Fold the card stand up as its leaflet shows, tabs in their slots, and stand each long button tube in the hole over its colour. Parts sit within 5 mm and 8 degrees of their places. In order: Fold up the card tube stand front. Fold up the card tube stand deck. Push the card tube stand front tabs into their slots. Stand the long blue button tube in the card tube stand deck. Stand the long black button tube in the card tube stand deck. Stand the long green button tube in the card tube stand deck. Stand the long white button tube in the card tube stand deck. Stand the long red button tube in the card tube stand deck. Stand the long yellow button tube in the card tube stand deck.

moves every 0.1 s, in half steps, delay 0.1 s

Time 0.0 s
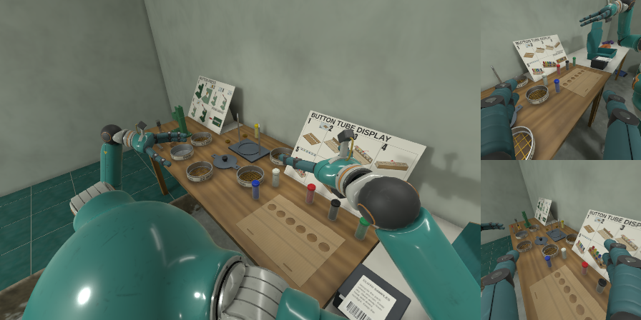C535 R537576360486529595599506513126t500425646i512574647m488574647e574612260 L435601416596525485481511402126t500575645i512426647m488426647e359655404

hold
B496500504
B485499514
B471497528
B458495542
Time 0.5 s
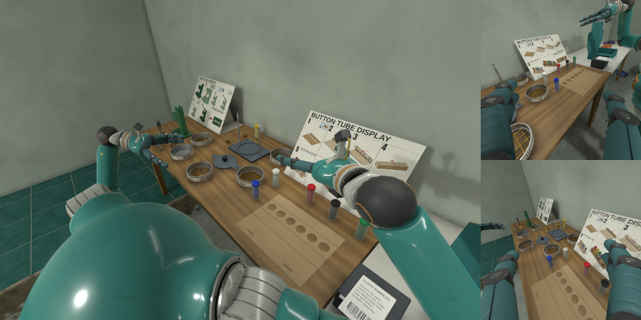C535 R534577360483530594599506516126t500425646i512574647m488574647e573612260 L431602414596525487484511402126t500575645i512426647m488426647e356655401

B448494552
B441494558
B439493560
B441493558
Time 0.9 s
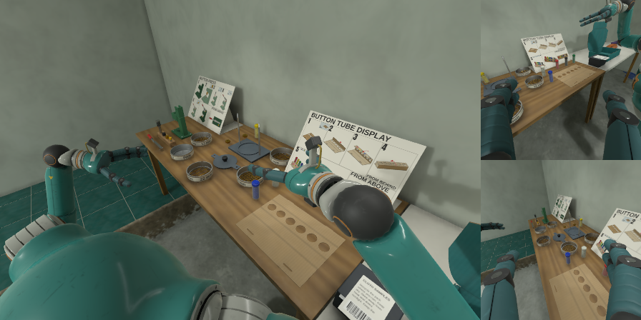C535 R515576353469529590595506531126t500425646i512574647m488574647e570612261 L404601390597525502500511401126t500575645i512426647m488426647e335655369

B446493553
B455495545
B467497534
B481498520
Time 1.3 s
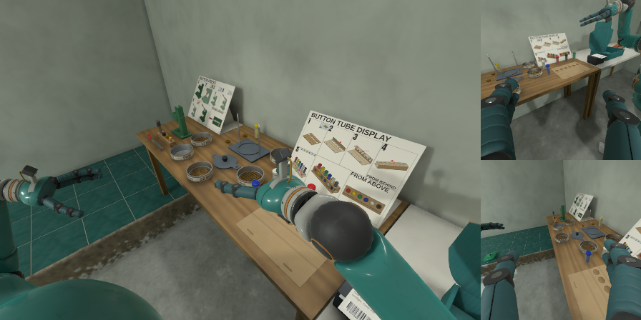C535 R498576342456529585589506545126t500425646i512574647m488574647e566612261 L383601362595525517515512402126t500575645i512426647m488426647e317655330

hold
hold
hold
hold
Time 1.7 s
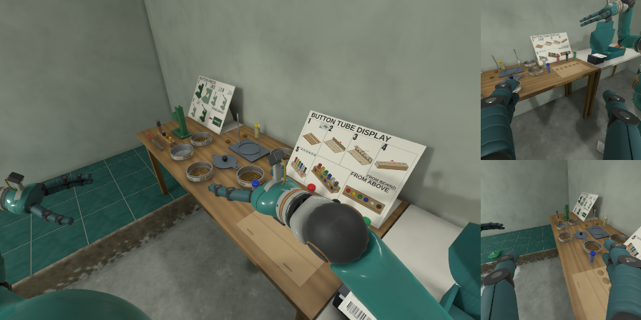C535 R497576342454529584588506546126t500425646i512574647m488574647e566612262 L381601360595525519517511402126t500575645i512426647m488426647e314655321

hold
hold
hold
hold
hold
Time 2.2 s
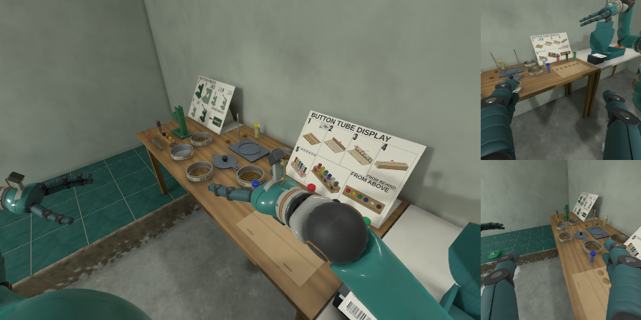C535 R496576342454529584588506547126t500425646i512574647m488574647e566612262 L381601359595525519517511402126t500575645i512426647m488426647e314655322

hold
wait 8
R496500515500494502500t500506500i500494500m500494500 L515496504497498505500
R491498532498486502500t500512500i500488500m500488500 L532492511491496509500
R482498553498476502500 L560486519484494515500
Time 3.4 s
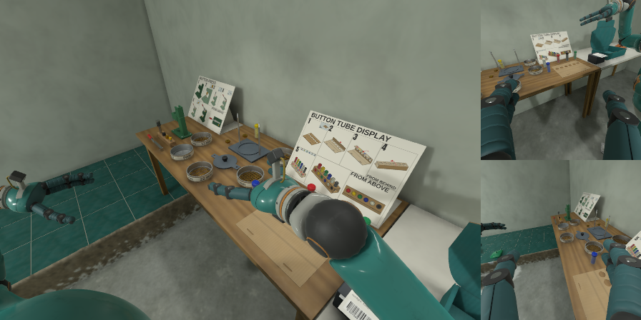C535 R496576344451529582587507549125t500428646i512570647m488570647e566612262 L383601360594527519517510402126t500575645i512426647m488426647e313654322

R474498571499468504500t500510499i500490499m500490499 L578480523479492519500
R475498573499468504500t500507500i500489500m500489500 L580482520481490521500
R476496566498472500500t500506500i500489500m500489500 L571488516485490519500
R476496558500476498500t500505500i500488500m500488500e493416521 L564490510486492514500
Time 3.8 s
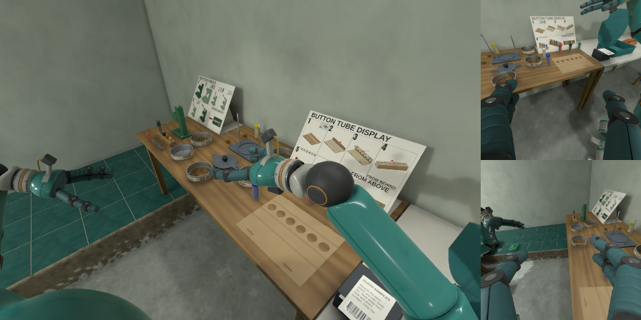C535 R490576357434529569574510567098t500441646i512556647m488556647e566603267 L398598364588543520522499402126t500575645i512426647m488426647e308636334

R481498545500482498500t500506499i500489498m500489498e490424516 L548492507490494512500
R487498532500490498500t500507500i500488494m500488494e490446516 L533496505493496507500
R491498524500494498500t500508500i500488488m500488488e493466517 L525498502497496505500
R491498522497494496500t500509499i500487486m500487486 L524500500497496505500
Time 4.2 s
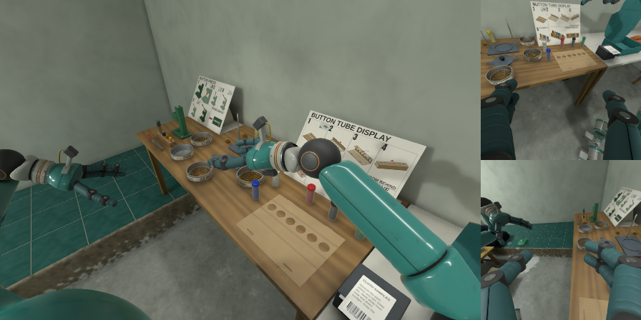C535 R486575366427531561566509575076t500448645i512541643m488541643e564587271 L407597366584551520526494404126t500575645i512426647m488426647e308621342

R491500522497494496500t500509495i500489489m500489489e496494537 L524500500497496505500
R489500524497494496500t500509492i500491495m500491495 L525500502497496505500
R487502524497494496500t500509489i500497498m500497498 L523498503497496505500
R489500522497494496500t500512488i500497500m500497500 L523498503497496505500
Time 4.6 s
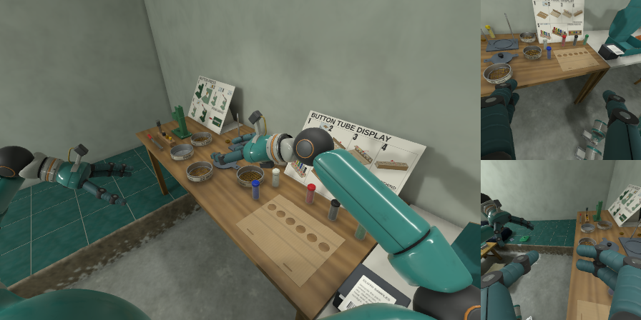C535 R484575371425534556562509578051t500459640i512528631m488528631e564586279 L413598366581555521529493405126t500575645i512426647m488426647e310615346

R487500524497494494500t500511491e492526556 L526500500495496507500
R479502536492494487500t500507497i500499500m500499500e479522588 L550504498494492511500e552472553
R469504551486496476500t500500503i500495498m500495498 L579508498490486516500e591462577
R467506551483500470500t500495503i500500499m500500499 L598516495491482520500e616450584
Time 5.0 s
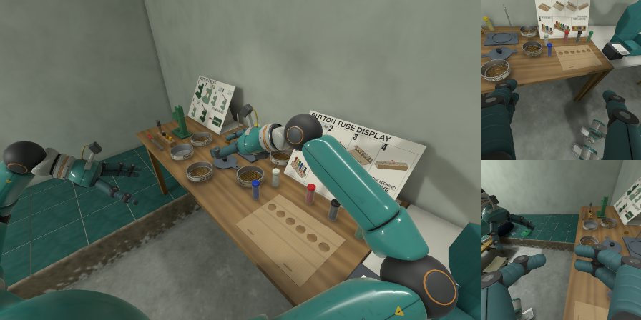C535 R480575377425542551559508580038t500471630i512526631m488526631e561592293 L421598366576562522535491407126t500575645i512426647m488426647e316609353

R471508539483506468500t500502498 L601524489493478519500
R482508525481510468500t500511494i500497499m500497499 L600532481497476519500
R489510520481512468500t500501498i500501501m500501501 L598538479500474516500e630452543
R494516515481514468500t500501500 L594546482502474514500
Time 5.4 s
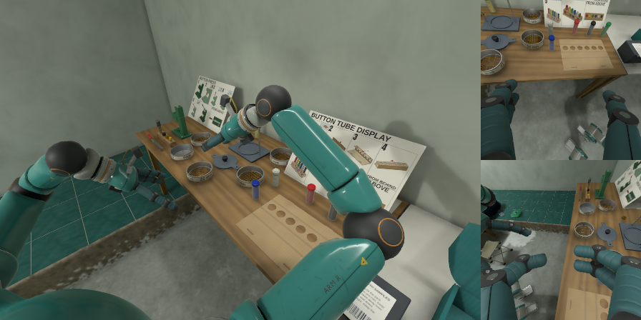C535 R476577385438562547563505578036t500472630i512525630m488525630e552585312 L439603364563572529548492413126t500575645i512426647m488426647e342599369

R498520510481516470500 L590554482506474511500
R505524507479516471500 L589560485508474511500
R511526504479516471500 L585562487509476509500
R521532503479518471500e474470516 L582566494511478504500
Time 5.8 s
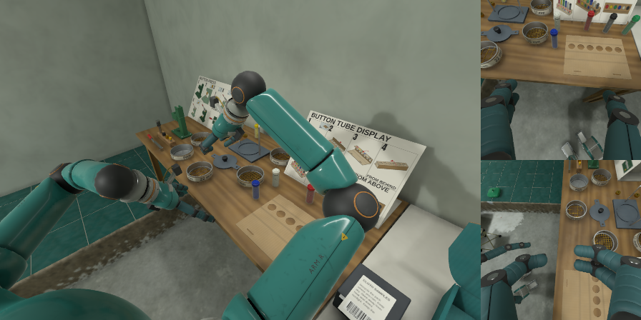C535 R476583387462583541573500569035t500473630i512526631m488526631e544578320 L461616361547576544566502425126t500575645i512426647m488426647e370594373

R529538502480518473500 L579568500512480502500
R542546498478516473500 L576570507514484502500
R556556496476514473500 L575572513516488500500e574520479
R570566495478512477500 L570576522518492497500e561520479
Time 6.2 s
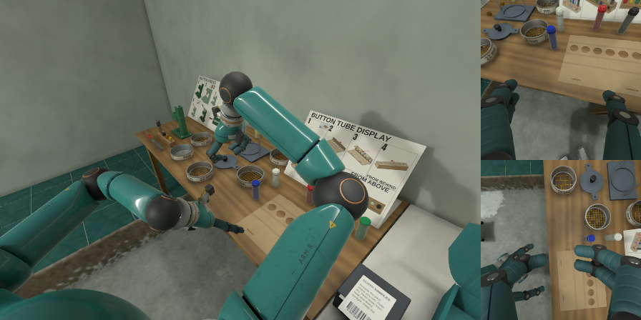C535 R485592387485594530580494560036t500473630i512526631m488526631e539574323 L478631361538572557576511436126t500575645i512426647m488426647e392597370

R578570494481510481500 L563576527519494493500e548530481
R584570491483508484500 L548566525515498494500
R586568491486504488500 L529548518511500494500
R586568493488502490500 L514528510508502497500
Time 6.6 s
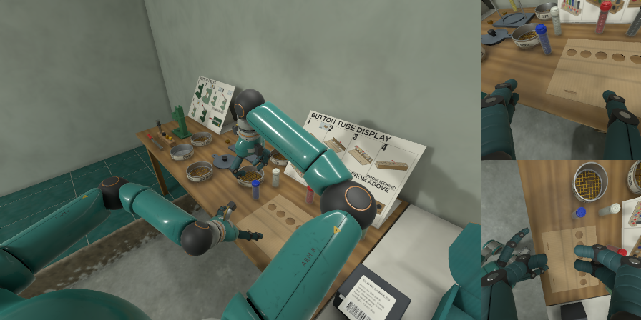C535 R502607386499598518583491555036t500473630i512526631m488526631e543578321 L490646367538563567579516441126t500575645i512426647m488426647e403603366

R586568493489500492500
R588568493491498495500e531522465 L500502500500500500500
R590568492493496497500e529518465
R590566490493496497500
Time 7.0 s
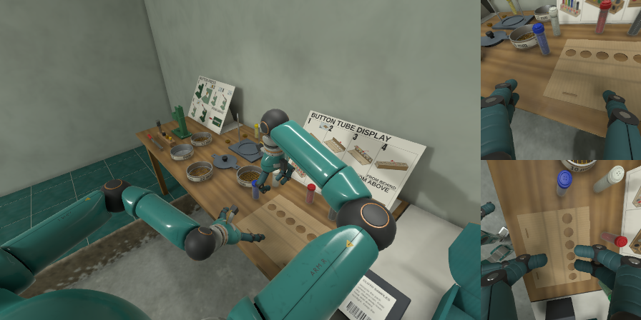C535 R521622384504599510582491556036t500473630i512526631m488526631e549583314 L491648367539561569579517441126t500575645i512426647m488426647e404605365

R588566491493496497500
R588566493496494499500
R588564493496494499500
R572552493496494499500
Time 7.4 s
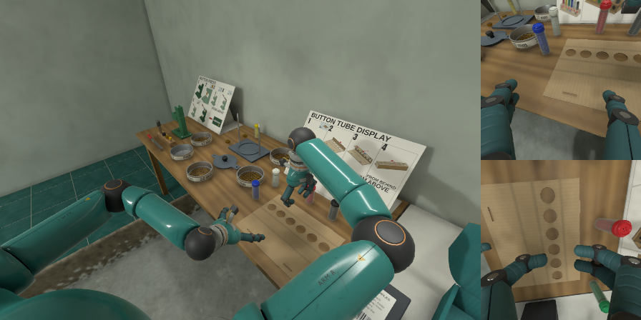C535 R540636382505600506580493560036t500473630i512526631m488526631e554588308 L491648367539561569579517441126t500575645i512426647m488426647e404605365

R550538496
R528520498500498498500
hold
hold
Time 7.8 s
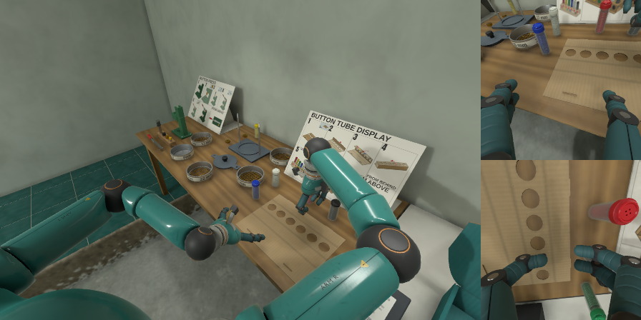C535 R549643381505600504578493562036t500473630i512526631m488526631e556591305 L491648367539562569579517441126t500575645i512426647m488426647e404605365

hold
R500514502498500502500 L500514500
R501528506495500507500 L498530500
R501540508493500509500 L498542500
R501544510493500509500 L498544500
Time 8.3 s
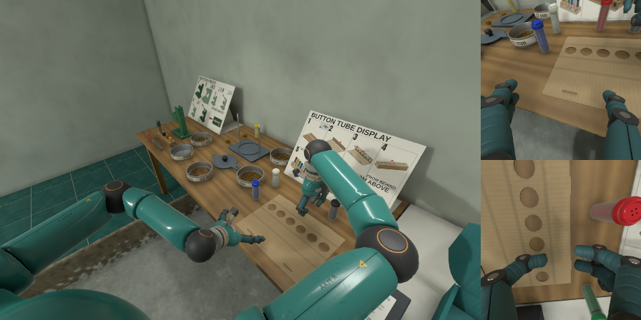C535 R550646382503600502578496562036t500473630i512526631m488526631e556593306 L490651367539562569579517441126t500575645i512426647m488426647e404607365

R501546510493500509500e489518524 L498536500
R501546510491500509500e486516526 L498526500
R503540510493500509500 L498530500
R503536506495500507500 L498534500
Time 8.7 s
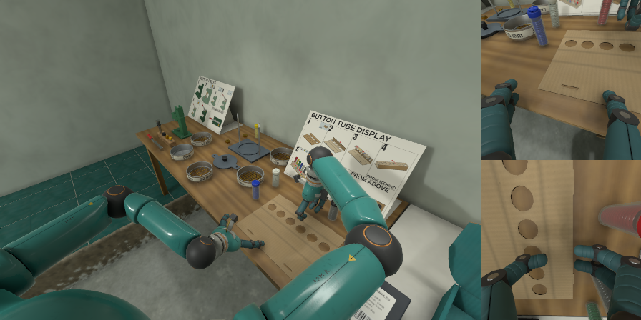C535 R549655384496600497578505562036t500473630i512526631m488526631e553597311 L490657367540561569579514441126t500575645i512426647m488426647e403611365

R503526504
R502516502 L500530500
hold
hold
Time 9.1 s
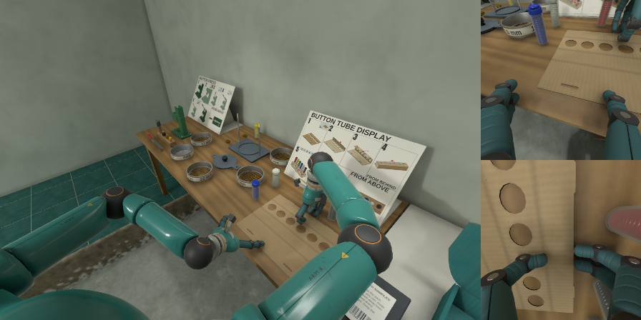C535 R549660384493600494578509562036t500473630i512526631m488526631e552599313 L490657367543560568580510441126t500575645i512426647m488426647e402612365

hold
hold
R503502504
R505502505
hold
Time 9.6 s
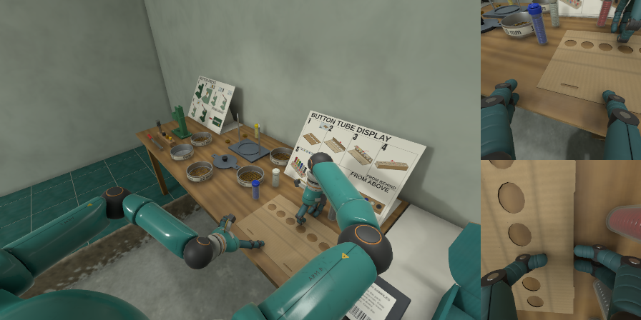C535 R550661384494600495578508562036t500473630i512526631m488526631e552599313 L490657367543560567580510440126t500575646i512426647m488426647e402612365

hold
hold
R502504502 Lt500501500
R502506502
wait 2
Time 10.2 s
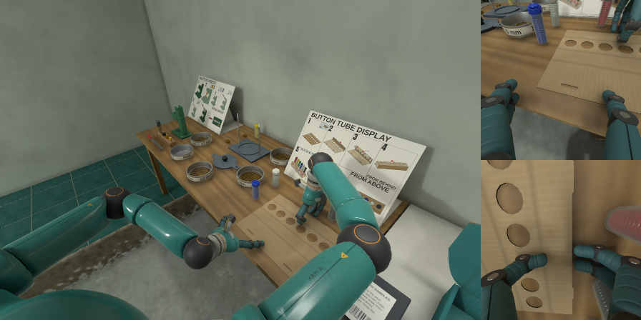C535 R550661385494600495578508562035t500473630i512526631m488526631e552600313 L490657367543560567580510440126t500575646i512426647m488426647e402612365

R497504496
R493504493 Le519488493
R493504493
R493504493 Lt500501499
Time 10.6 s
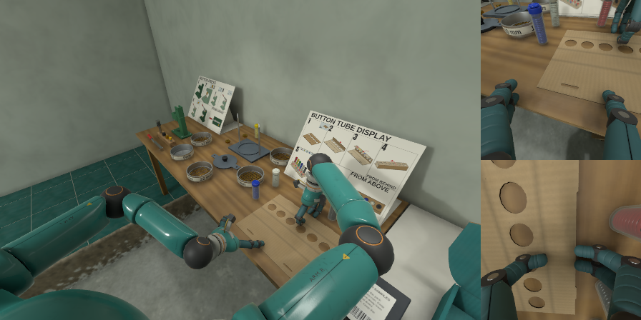C535 R549661383494600495578508562036t500473630i512527631m488527631e553599312 L490657367543560567580510440126t500575646i512426647m488426647e402611366

R493504495
R493504495
R495504497i500496499m500496499
R497502496i500495499m500495499 L500526500
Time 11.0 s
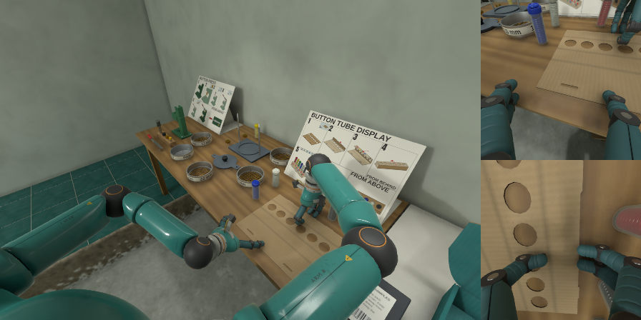C535 R548660383494600495578508562040t500473630i512530632m488530632e553599311 L490658367543560567580510440126t500575645i512426647m488426647e402610366

R498500498i500493498m500493498
R498496498 Lt500501500
R495490497500500500500i500492498m500492498
R495482497504500497500i500491497m500491497
R493478495507500491500i500490497m500490497
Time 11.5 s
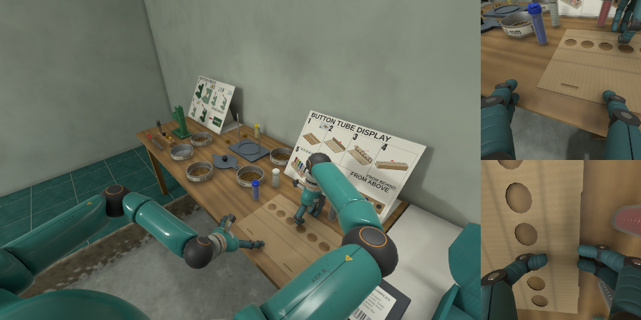C535 R548659383494600495578507562040t500473630i512530632m488530632e553599311 L490658367543560567580510440126t500575645i512426647m488426647e402610366

R489474494510500486500
R484472490512498484500i500490497m500490497
R482470489513498482500i500490496m500490496
R478470485515500481500i500489496m500489496
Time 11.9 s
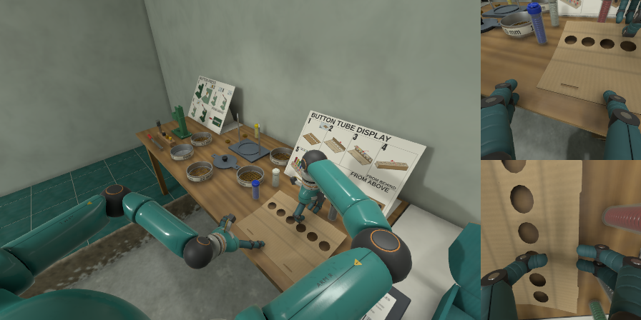C535 R547653382504600503578495562039t500473630i512529632m488529632e556595306 L490658367543560567579510440126t500576645i512426647m488426647e402610366

R475470484514500484500
R473472482510498486500i500488496m500488496
R471478480508498487500 Lt500500501
R471486480508500489500i500489496m500489496
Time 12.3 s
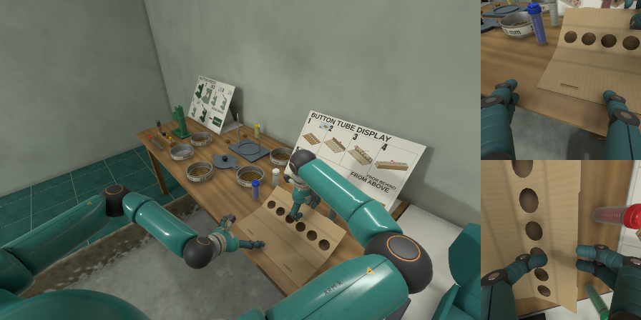C535 R544646379517597514577478560037t500473630i512528631m488528631e558591301 L490658367543560567579510440126t500576645i512426647m488426647e402610366

R473494482507500491500
R475506484505498493500
R478518485503498495500
R478528487500498498500 Lt500499499
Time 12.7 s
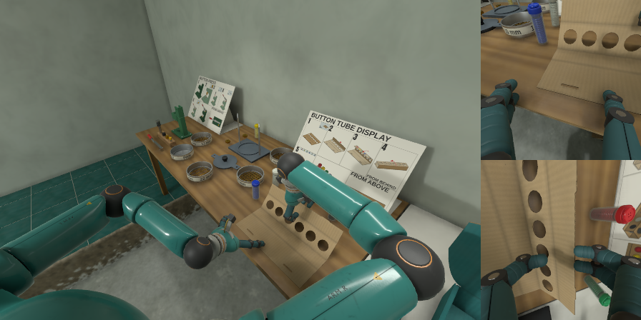C535 R540641376526594521574466558035t500473630i512525629m488525629e559589298 L490658367543560567580510440126t500576646i512426647m488426647e402610366

R480534487i500491498m500491498
R487532492i500493499m500493499
Ri500504502m500504502
Ri500508503m500507503
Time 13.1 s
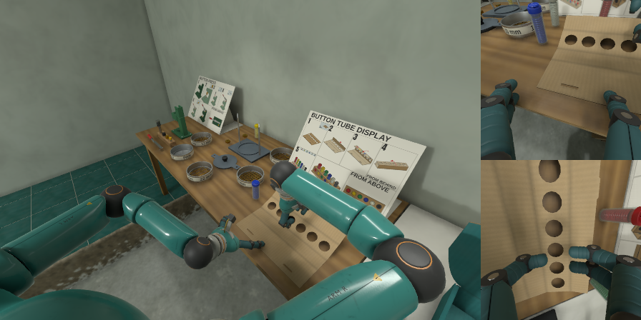C535 R536646374527594522573465559027t500473630i512518627m488518627e559590297 L490658367543560567580510440126t500576645i512426647m488426647e402610366

R502500502m500507503
Rm500505502 Lt500498501
Rt500494505i500508506m500508506
Rt500481514i500521515m500521515
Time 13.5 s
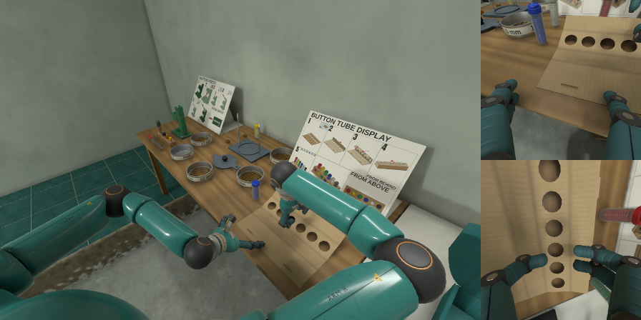C535 R537646374527594521573466559034t500473630i512525630m488525631e559590297 L490658367543560567580510440126t500576644i512426647m488426647e402610365

Rt500465516i500538516m500537516 Lt500498502
Rt500462511i500541510m500541510
Lt500497502
Rt500483499i500514499m500514499
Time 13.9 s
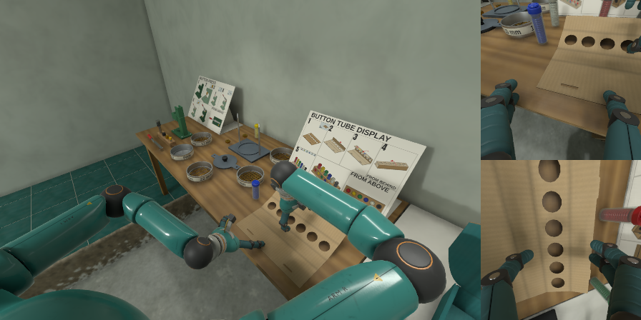C535 R537646374527594521573466559101t500442647i512560647m488560648e559590297 L490658367543560567580510440126t500576645i512426647m488426647e402610366

hold
hold
R511506508493500507500
R520512513488500516500
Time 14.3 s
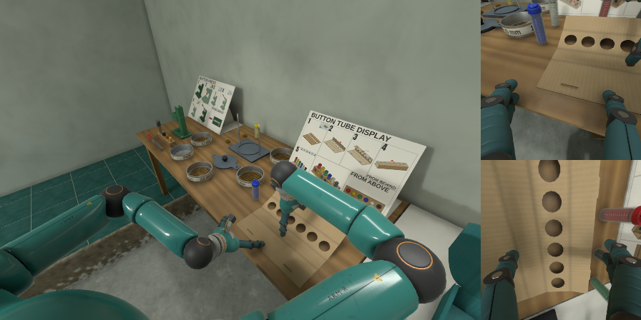C535 R537646374526594521574466559126t500425646i512574646m488574647e559590297 L490657367543560567580510440126t500575646i512426647m488426647e402610366

R525514516487502520500 Lt500498500
R522514515485502519500e494502515 Le519504491
R514514510485500519500
R505514505487500518500
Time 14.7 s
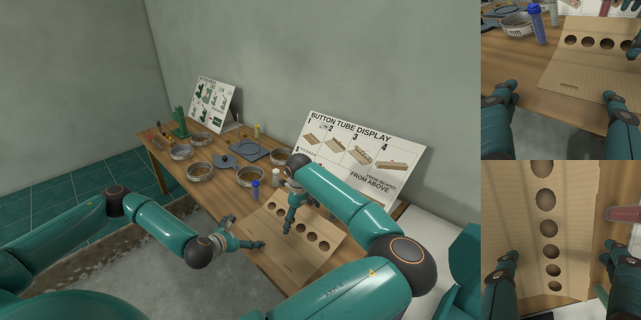C535 R541648376513599510578483561126t500425646i512574646m488574647e559591300 L490658367543560567580510440126t500575645i512426647m488426647e402610366

R502514502487500518500 Lt500497501
R500514500487500518500
R489510492492500511500
R477508483
